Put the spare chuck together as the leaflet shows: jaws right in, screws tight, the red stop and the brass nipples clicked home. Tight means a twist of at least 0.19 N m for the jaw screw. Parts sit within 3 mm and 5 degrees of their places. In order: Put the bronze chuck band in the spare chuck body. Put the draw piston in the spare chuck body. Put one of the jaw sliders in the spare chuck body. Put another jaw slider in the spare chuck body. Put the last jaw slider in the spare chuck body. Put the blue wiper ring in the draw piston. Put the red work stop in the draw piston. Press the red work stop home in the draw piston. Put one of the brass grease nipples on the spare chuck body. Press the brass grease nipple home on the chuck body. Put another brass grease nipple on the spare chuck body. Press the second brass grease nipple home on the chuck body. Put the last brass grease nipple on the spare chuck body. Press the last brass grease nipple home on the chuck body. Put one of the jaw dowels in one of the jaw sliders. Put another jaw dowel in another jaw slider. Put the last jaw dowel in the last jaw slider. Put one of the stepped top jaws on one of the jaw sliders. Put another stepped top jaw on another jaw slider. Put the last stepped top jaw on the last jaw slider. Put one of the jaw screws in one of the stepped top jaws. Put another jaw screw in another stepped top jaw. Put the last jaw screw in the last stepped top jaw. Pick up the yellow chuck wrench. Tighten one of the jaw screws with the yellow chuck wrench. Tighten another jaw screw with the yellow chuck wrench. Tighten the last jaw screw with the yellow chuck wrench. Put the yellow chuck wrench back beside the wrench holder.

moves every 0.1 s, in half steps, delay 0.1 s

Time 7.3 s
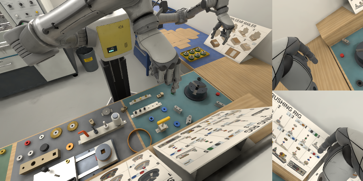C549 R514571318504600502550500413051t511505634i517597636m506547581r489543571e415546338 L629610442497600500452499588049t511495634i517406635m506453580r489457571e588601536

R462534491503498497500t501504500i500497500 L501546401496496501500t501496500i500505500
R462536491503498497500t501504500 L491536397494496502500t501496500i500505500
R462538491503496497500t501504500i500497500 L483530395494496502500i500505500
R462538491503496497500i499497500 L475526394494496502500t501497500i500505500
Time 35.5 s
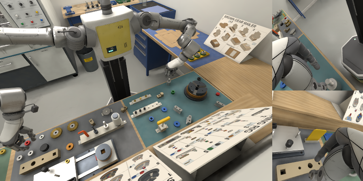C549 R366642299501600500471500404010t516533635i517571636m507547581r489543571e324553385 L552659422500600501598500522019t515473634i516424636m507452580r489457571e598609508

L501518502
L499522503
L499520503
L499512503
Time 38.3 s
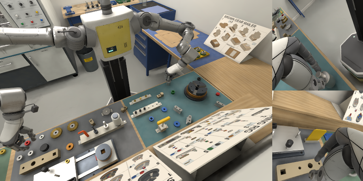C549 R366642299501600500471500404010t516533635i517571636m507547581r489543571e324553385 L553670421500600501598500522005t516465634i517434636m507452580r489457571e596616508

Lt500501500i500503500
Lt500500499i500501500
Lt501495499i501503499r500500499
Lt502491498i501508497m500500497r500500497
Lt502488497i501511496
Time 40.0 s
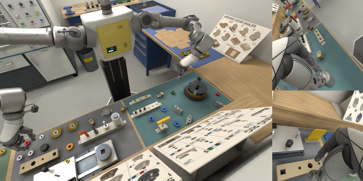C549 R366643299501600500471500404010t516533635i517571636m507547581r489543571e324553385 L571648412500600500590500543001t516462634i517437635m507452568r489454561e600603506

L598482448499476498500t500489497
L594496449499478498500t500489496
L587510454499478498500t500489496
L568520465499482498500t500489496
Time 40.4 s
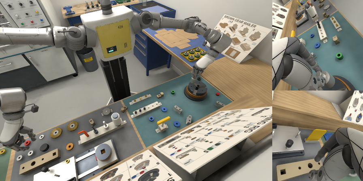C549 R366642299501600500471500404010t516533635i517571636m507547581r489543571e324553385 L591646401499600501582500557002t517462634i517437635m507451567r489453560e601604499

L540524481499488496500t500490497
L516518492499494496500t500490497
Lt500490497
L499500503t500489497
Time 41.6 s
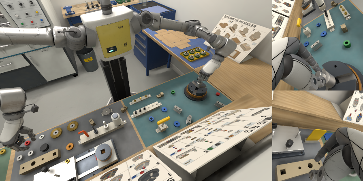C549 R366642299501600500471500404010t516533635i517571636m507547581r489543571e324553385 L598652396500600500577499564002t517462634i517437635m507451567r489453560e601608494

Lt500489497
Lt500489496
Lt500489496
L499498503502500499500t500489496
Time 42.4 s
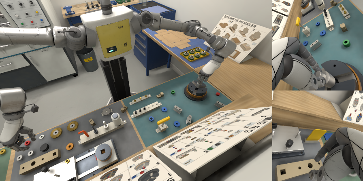C549 R366642299501600500471500404010t516533635i517571636m507547581r489543571e324553385 L598653396501600501577499564002t517462634i517437635m507451567r489453560e601608494

Lt500489496
Lt499490496
Lt499490497
Lt499490497
L499502503t499490497
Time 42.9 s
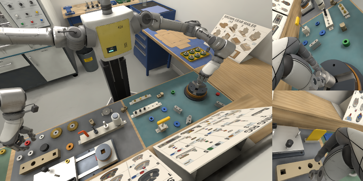C549 R366642299501600500471500404010t516533635i517571636m507547581r489543571e324553385 L598654396501600501577499564002t517462634i518436635m507451567r489453560e601609494

L499512503501500502500t499489497
L501522502t499489497
L501528502499500503500t499489497
L501528502t499489496
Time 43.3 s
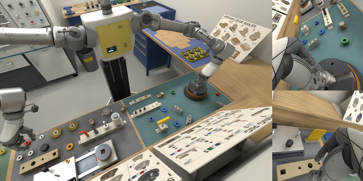C549 R366642299501600500471500404010t516533635i517571636m507547581r489543571e324553385 L598657396500600501577499564002t517462634i518436635m507451567r489453560e600610494

L499524503t499489496
L499516503498500501500t499490496
Lt499490496
Lt499490497
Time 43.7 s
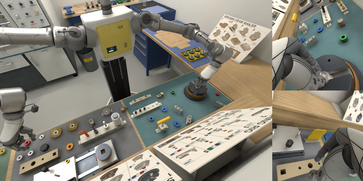C549 R366642299501600500471500404010t516533635i517571636m507547581r489543571e324553385 L598662396499600500577501564002t517462634i518437635m507451567r489453560e599613494

Lt499489497
Lt499489497
L499500503t500494498i501505498
Lt500500499i500499500
Lt500501500
hold
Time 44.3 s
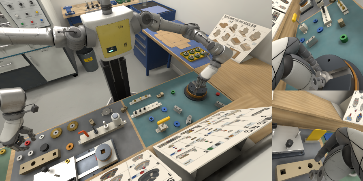C549 R366642299501600500471500404010t516533635i517571636m507547581r489543571e324553385 L598662396499600500577501564003t516463634i518436635m507451567r489453560e599613494

Lt500501500i500499500
hold
Lt499505500i499495500m500500501
Lt499508500i499491500m500500502r500502505
Lm499500506r500503507
Lt499505500m499501506r500503507
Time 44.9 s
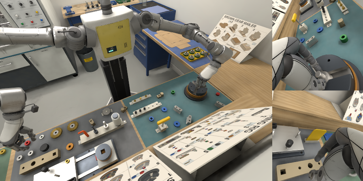C549 R366642299501600500471500404010t516533635i517571636m507547581r489543571e324553385 L598662396499600500577501564012t515468634i517430635m507451568r489454562e599613494

Lm500500506r500501505
Lm500501507r500500504
Lm500502505
Lm500501503
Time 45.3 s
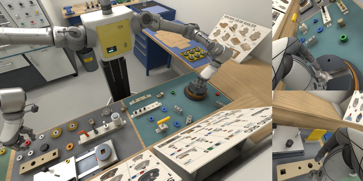C549 R366642299501600500471500404010t516533635i517571636m507547581r489543571e324553385 L598662396499600500577501564018t515473634i517425636m507452577r489457570e599613494

Lm500500501
L501498502
L501494502m500500501
L499490503
L499484503
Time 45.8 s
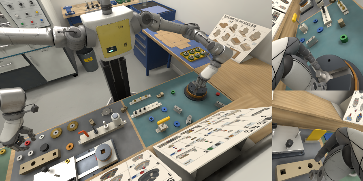C549 R366642299501600500471500404010t516533635i517571636m507547581r489543571e324553385 L598662396499600500577501564018t515473634i517425636m507453580r489456571e599613494

L499478503
L507476495
L517478483500498500500
L534486466500496500500
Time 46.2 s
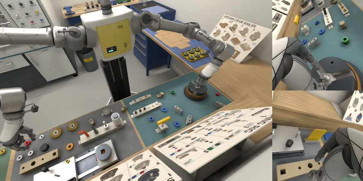C549 R366642299501600500471500404010t516533635i517571636m507547581r489543571e324553385 L599658396499600500577501564018t515473634i517425636m507453580r489456571e600611494

L550496447499496498500
L562508433499496498500
L569516429499496498500
L569524429499496498500
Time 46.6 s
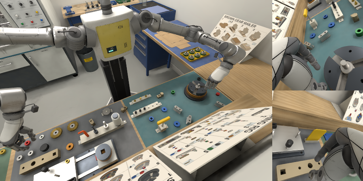C549 R366642299501600500471500404010t516533635i517571636m507547581r489543571e324553385 L610658384498600500575501566018t515473634i517425636m507453580r489456571e600613481

L569530429499494496500
L562536433500494496500
L555542443500496496500
L540542459499496496500
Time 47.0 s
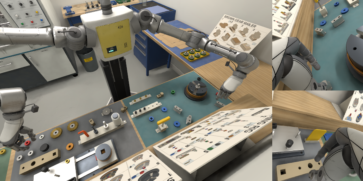C549 R366642299501600500471500404010t516533635i517571636m507547581r489543571e324553385 L623665370498600501573501568018t515473634i517425636m507453580r489456571e596613458

L522534479
L509520495
L504510500500498496500
hold
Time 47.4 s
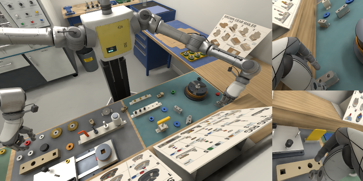C549 R365642299501600500471500404010t516533635i517571636m507547581r489543571e324553385 L627671365500600499572501569018t515473634i517425636m507453580r489456571e592611445

Lr500500501
hold
L500508500
L500518500
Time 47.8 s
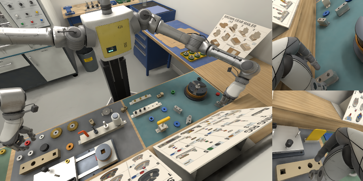C549 R365642299501600500471500404010t516533635i517571636m507547581r489543571e324553385 L628671365501600499572500569018t515473634i517425636m507453580r489457571e592612446

L501526497
L501530497
L499524496t500497500i499504500
Lt501496500i500505500
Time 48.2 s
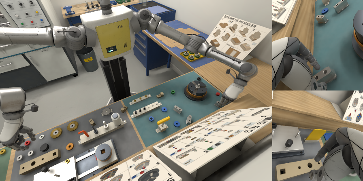C549 R365642299501600500471500404010t516533635i517571636m507547581r489543571e324553385 L628675365501600497572501569018t515473634i517425636m507453580r489457571e591613444

L499506498i500505500
L499504498t500497500i500506500
Lt500497501i500506500
Lt500497501i500506500
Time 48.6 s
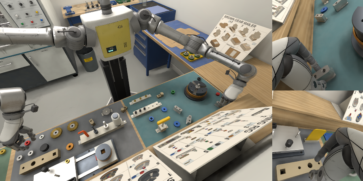C549 R365642299501600500471500404010t516533635i517571636m507547581r489543571e324553385 L628677365502600497572501569010t515469634i516432636m507453580r489457572e590614444

Lt501496500i500501499
Lt501494500
Lt500498499i500503499
Lt501492498i502509498m500500499r500500499
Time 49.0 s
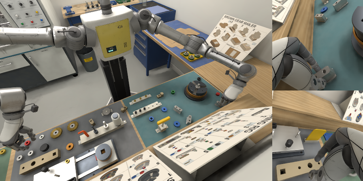C549 R365642299501600500471500404010t516533635i517571636m507547581r489543571e324553385 L628677365502600496572501569005t516465635i517434635m507453580r489457572e590614444

Lt501487496i502516496m500500496r500500497
Lt502482494i503519494r500500497
L497498499t502482494m500500496r500500497
L497490499t502482494m500500497r500500497
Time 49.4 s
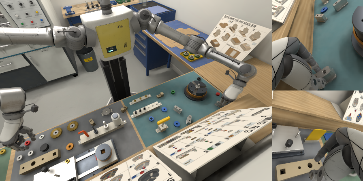C549 R365642299501600500471500404010t516533635i517571636m507547581r489543571e324553385 L628677365502600496572501569003t516465634i517437636m507453577r489457569e590614444

L499482498508494503500t502482494m500500497r500500497
L498472501508488503500t502482494m500500497r500499497
L498462511506480504500t502482494i503518493m500500497r500499497e519492538
L495458526506472504500t502482494m500500497r500499497
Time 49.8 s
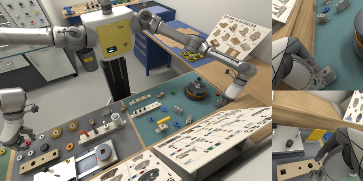C549 R366642299501600500471500404010t516533635i517571636m507547581r489543571e324553385 L628675365502600498570500571003t516464634i517437636m507453573r489456565e592615448

L493462543505466502500t502482494m500500497r500499497
L491468555501464502500t502482494m500500497
L489472562499462503500t502482494m500499498r500499498
L487478563499462503500t502482494m500499498r500498499
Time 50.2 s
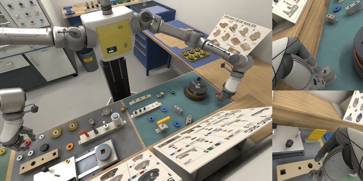C549 R366642299501600500471500404010t516533635i517571636m507547581r489543571e323553385 L627668373501600500550499586004t516464634i517437636m507453569r489455561e597615466

L489482562501464502500t502482494
L489488560501464502500t502482494
L490490557499466503500t502482494
L488494554498468501500t502482494
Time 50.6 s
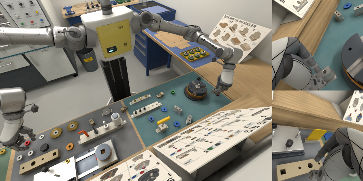C549 R366642299501600500471500404010t516533635i517571636m507547581r489543571e324553385 L625665384501600501529499596004t516464634i517437636m507452568r489453560e599614488

L491496544500476500500t502482494
L494500530500484500500t502482494e498490533
L497502514500492500500t502482494e499492515
L498500505500496500500t502482494
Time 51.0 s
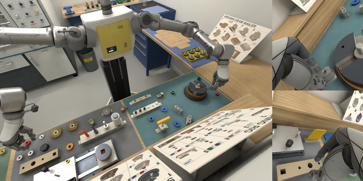C549 R366642299501600500471500404010t516533635i517571636m507547581r489543571e324553385 L623664394501600500510500599004t516465634i517437636m507452568r489453560e599612500

Lt502482494
Lt502482494
Lt502482494
Lt502482494
L499498503t502482494
L497498503498500501500t502482494
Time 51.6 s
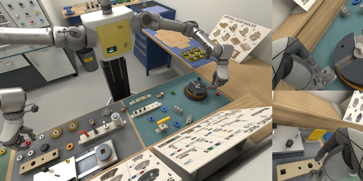C549 R366642299501600500471500404010t516533635i517571636m507547581r489543571e324553385 L623665394501600500509500600004t516464634i517437636m507452568r489453560e599611501

L495498504496500501500t502482494
L493496505496500501500t502482494
L493494505496500501500t502482494
L493494505496500500500t502482494
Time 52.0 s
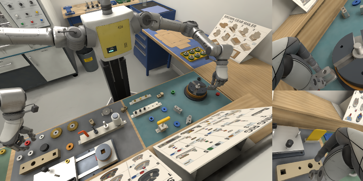C549 R366642299501600500471500404010t516533635i517571636m507547581r489543571e324553385 L623665394500600499509501600004t516464634i517437636m507452568r489453560e599611503

L493496505496500500500t502482494
Lt502482494
Lt502482494
Lt502482494
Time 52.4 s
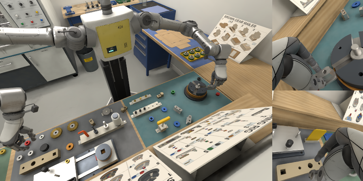C549 R366642299501600500471500404010t516533635i517571636m507547581r489543571e324553385 L621665394500600496509504600004t516465634i517437636m507452568r489453560e598611504

Lt502482494
L498496501t502482494
L494496500498500501500t502482494
L490494502t502482494
L490496502t502482494
L490498502t502482494
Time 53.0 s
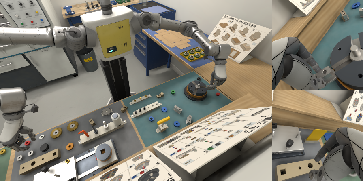C549 R366642299501600500471500404010t516533635i517571636m507547581r489543571e324553385 L621664394500600496509504599004t516465634i517437636m507452568r489453560e598612505

L488500502t502482494
L488500502t502482494
L493498503t502482494
Lt502482494
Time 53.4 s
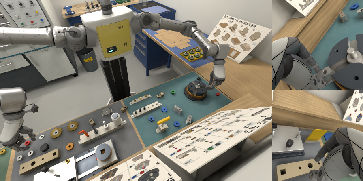C549 R366642299501600500471500404010t516533635i517571636m507547581r489543571e324553385 L619665394500600496509504599004t516465634i517437636m507452568r489453560e598612505

Lt502482494
Lt502482494
Lt502482494
L494498502t502482494
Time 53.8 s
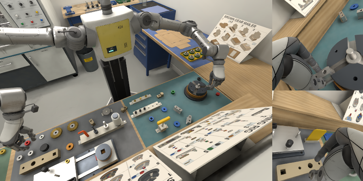C549 R366642299501600500471500404010t516533635i517571636m507547581r489543571e324553385 L618665394500600496509504599004t516465634i517437636m507452568r489453560e598612505

L491498504t502482494
L489498504t502482494
L490498502t501486496i502513496
L494498502t501495499i501505499
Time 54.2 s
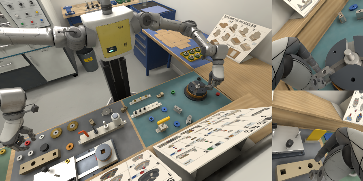C549 R366642299501600500471500404010t516533635i517571636m507547581r489543571e324553385 L617665394500600496509504599004t516465634i517437636m507452568r489453560e598612506

Lt500501500i500499500
hold
Lt500501500
Li500499500
